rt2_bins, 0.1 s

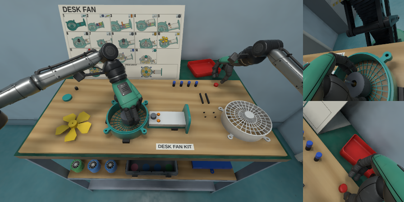R 655 -317 60, -1 0 -100, 94 33 0, 32, tips 15 24 125, 24 70 125, 6 71 125, -10 40 66, -21 39 59. L 442 89 55, 0 0 -100, 81 58 0, 56, tips 16 -11 125, 24 -81 126, 6 -82 126, -10 -42 58, -22 -41 53. Base. Head 0 40. Camera 149 0 469, 66 0 -75, 0 -100 0

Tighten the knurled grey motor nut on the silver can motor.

0 128 128 128 128 128 128 171 128 128 128 128 128 128 128 128 128 128 128 128 128 128 128 127 129 128 128 128 139 104 128 128 128 128 128 128 128 128 128 128 128 128 127 127 127 128 128 128 128 128
